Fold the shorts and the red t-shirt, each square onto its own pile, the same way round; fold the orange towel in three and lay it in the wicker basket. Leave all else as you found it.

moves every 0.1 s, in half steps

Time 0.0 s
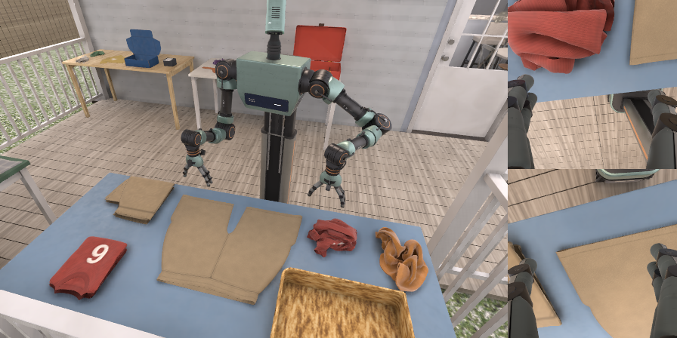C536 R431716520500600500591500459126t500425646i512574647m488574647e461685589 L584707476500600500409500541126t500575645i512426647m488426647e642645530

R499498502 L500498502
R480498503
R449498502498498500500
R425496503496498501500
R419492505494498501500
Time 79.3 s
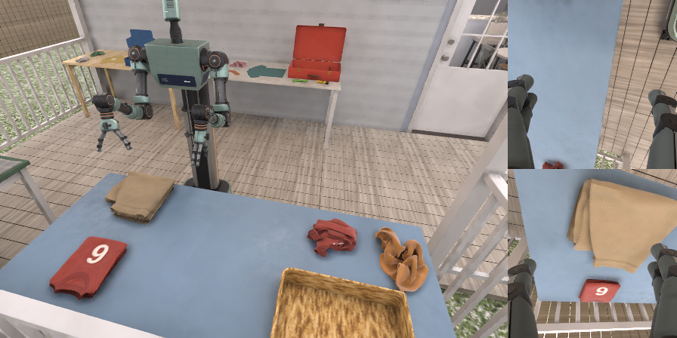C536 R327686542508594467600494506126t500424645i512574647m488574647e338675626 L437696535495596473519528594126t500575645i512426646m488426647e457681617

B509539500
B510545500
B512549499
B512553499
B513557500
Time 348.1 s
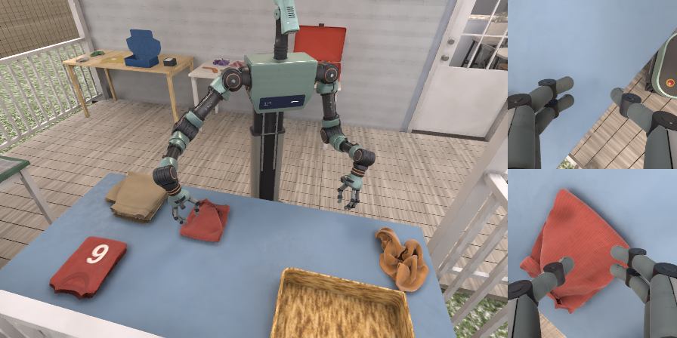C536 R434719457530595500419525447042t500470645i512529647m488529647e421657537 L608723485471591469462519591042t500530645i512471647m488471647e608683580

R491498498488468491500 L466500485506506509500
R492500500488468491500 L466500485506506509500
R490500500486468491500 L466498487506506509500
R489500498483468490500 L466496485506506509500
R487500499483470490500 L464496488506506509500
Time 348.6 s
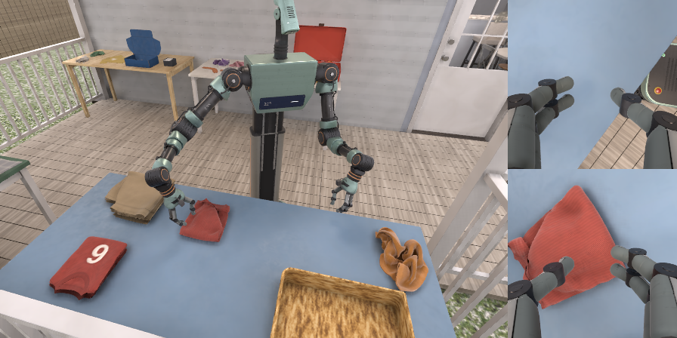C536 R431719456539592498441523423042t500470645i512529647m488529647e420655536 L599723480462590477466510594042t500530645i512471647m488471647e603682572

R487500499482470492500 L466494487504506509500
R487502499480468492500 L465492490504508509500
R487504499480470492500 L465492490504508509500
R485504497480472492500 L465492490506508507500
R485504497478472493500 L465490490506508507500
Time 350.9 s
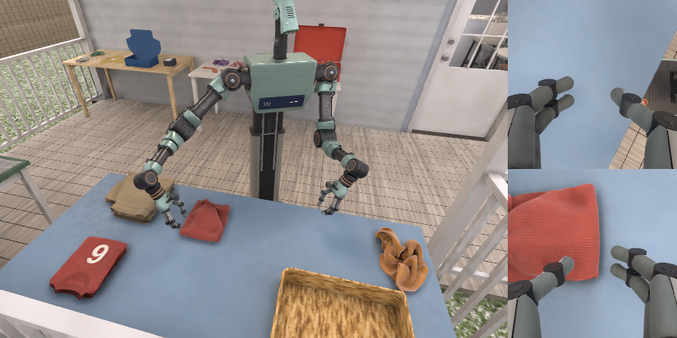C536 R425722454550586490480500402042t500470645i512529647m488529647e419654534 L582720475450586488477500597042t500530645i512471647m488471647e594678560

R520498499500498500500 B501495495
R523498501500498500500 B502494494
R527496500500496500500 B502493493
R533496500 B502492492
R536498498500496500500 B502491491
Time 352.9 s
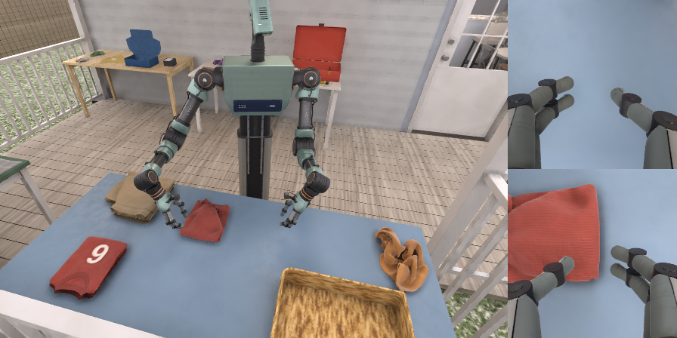C536 R426722454550586490480500402042t500470645i512529647m488529647e406669539 L534720456449586498496500600042t500530645i512471647m488471647e563678538

R569498496500494498500 B505482482
R569496496500494500500 B505482482
R565498495500492500500 B505483483
R568498494500492500500 B504483482
R568498494500494500500 B504483482
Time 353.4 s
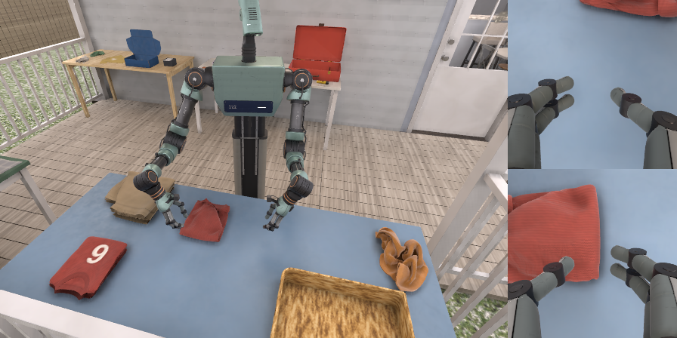C536 R426722454551586490480500402042t500470645i512529647m488529647e405674539 L517720452449586501502500600042t500530645i512471647m488471647e551678531

R567496496500494500500 B505483483
R565496497498492500500 B505484483
R562498494498492500500 B504484484
R562498494500494500500 B504484484
R561496496500494500500 B504484484
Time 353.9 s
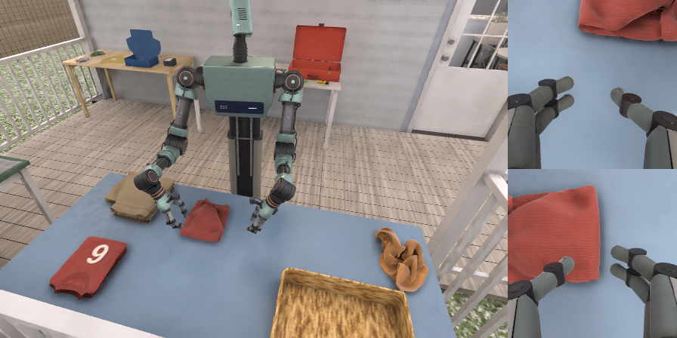C536 R426722454551586490480500402042t500470645i512529647m488529647e406678539 L500720449449586504508500600042t500530645i512471647m488471647e538678526

R557498497500494500500 B504485484
R557498497500494500500 B504486485
R553498498500494500500 B504487486
R550498496500494500500 B504487487
R549498497500496500500 B504487488
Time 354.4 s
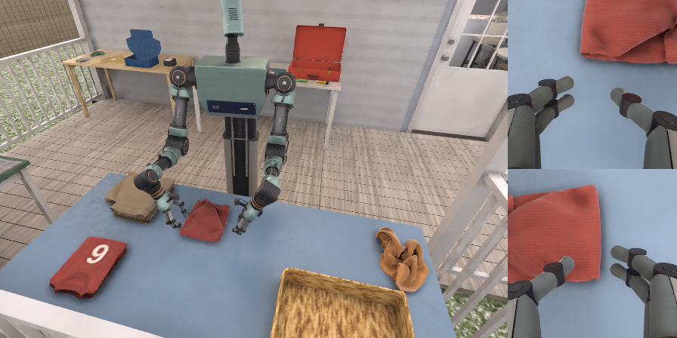C536 R426721455551586490480500402042t500470645i512529647m488529647e408679539 L485720447449586507514500599042t500530645i512471647m488471647e528678522

R546498495500496500500 B503488488
R542498496500496500500 B503489489
R541498499500496500500 B503490489
R535498500500496500500 B503491491
R533498498500496500500 B502492492
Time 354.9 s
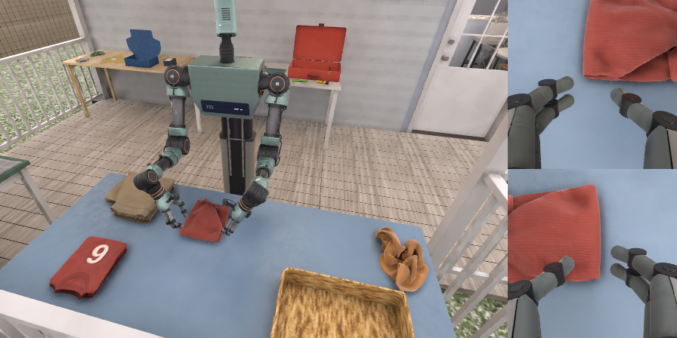C536 R426722455551586490480500402042t500470645i512529647m488529647e409679539 L475720446449586509517500598042t500530645i512471647m488471647e520678519

R528496497 B502493493
R526496498500498500500 B502494493
R522498499500498500500 B502494494
R518498500 B501495495
R513498501500498500500 B501496496
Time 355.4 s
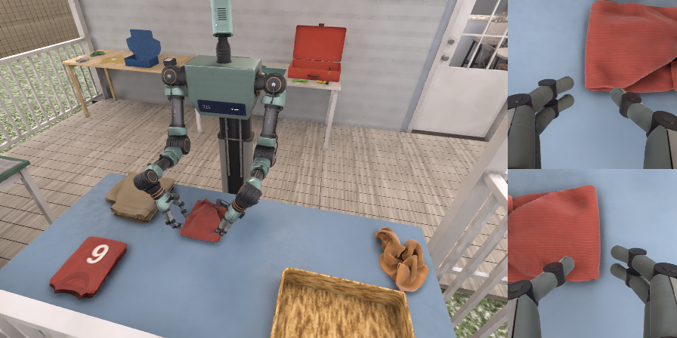C536 R425721454551586490480500402042t500470645i512529647m488529647e409678539 L469720446450586510519500598042t500530645i512471647m488471647e515678518

R509498502
R509498502 B500499499
hold
hold
hold
hold
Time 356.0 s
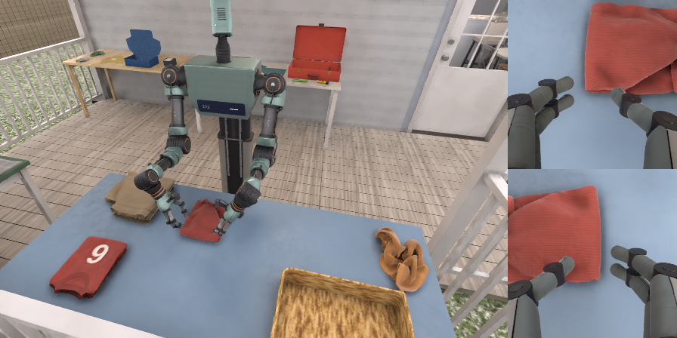C536 R426721455551586490480500402042t500470645i512529647m488529647e410678539 L468720446450586510520500598042t500530645i512471647m488471647e514678518

R499514502502500500500 L493516504502500500500
R499530502506500499500 L487532505506500499500
R499538502506500499500 L483540506508500498500
R497538503506500499500 L481540507508502498500
R497536505506502499500 L481540507506502499500
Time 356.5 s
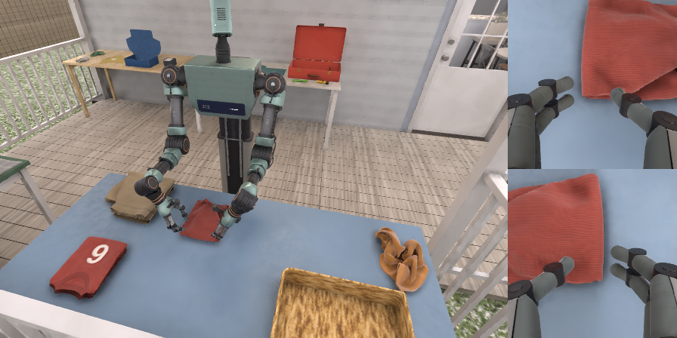C536 R426729455552585494480505402042t500470645i512529647m488529647e408677537 L465728447451586515520495598042t500530645i512471647m488471647e511677516

R497534503506502499500 L483538508506500499500
R499536504506500499500 L485540508506500499500
R499536504506500501500 L485538506506500499500
R499528502 L491530504504500499500
R498520500 L497522503
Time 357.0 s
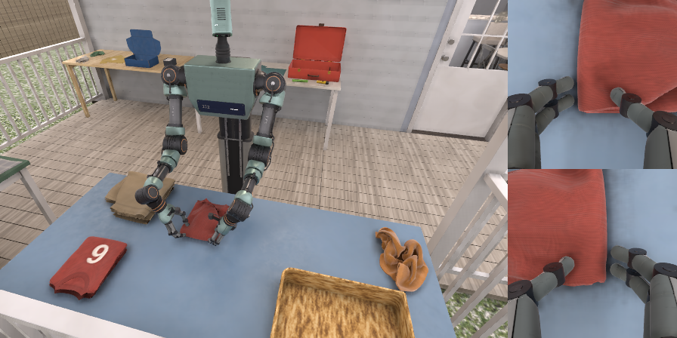C536 R425739455552585498480510403042t500470645i512529647m488529647e407676535 L461739448452585520521489597042t500530645i512471647m488471647e509675513

R500514502500500500500 L502514501
R501510504 L502508501
hold
hold
hold
Rt500505500i500495500m500495500 Lt500495500i500506500m500504500
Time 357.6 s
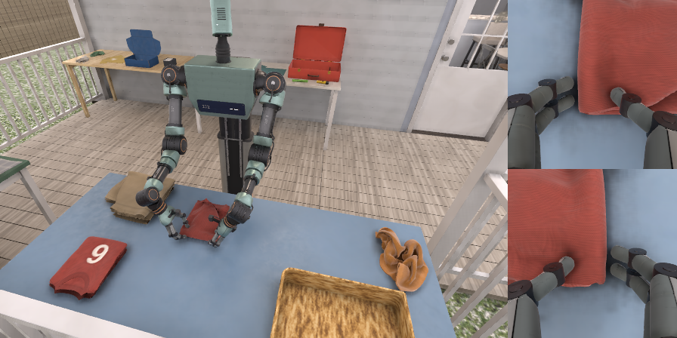C536 R425741455552585498480510403042t500470645i512529647m488529647e406675534 L461741448451585519521490597042t500530645i512471647m488471646e509675512

hold
Rt500505500i500495500 Lt500495500m500504500
Rt500505500i500495500m500495500 Lt500495500i500506500m500504500
Rt500505500i500495500m500495500 Lt500495500i500506500m500504500
Rt500505500i500495500 Lt500495500i500506500m500504500
